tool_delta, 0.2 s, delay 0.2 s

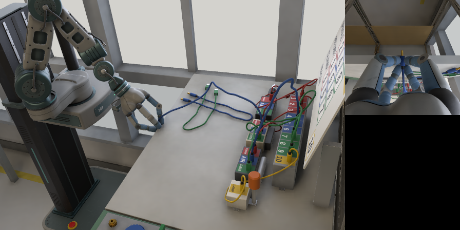R -151 765 1002, 59 77 -24, 77 -45 45, 15, tips 0 -19 158, 19 0 158, 0 15 158, -14 0 158. Base. Camera 1634, -7 59 81, 99 12 0

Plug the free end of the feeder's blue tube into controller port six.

R491508486504504500485t500517491i475500485m500475484r524500485
